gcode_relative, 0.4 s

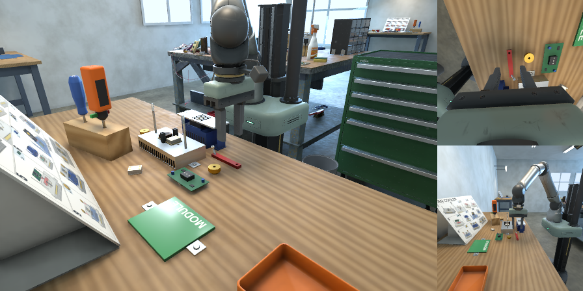R 465 334 83, 0 0 -100, 100 -1 0, 43. Base. Camera 874 744 321, -61 -67 -42, -73 68 -2

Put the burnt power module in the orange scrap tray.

G91 G1 X15.4 Y-41.1 Z57.6
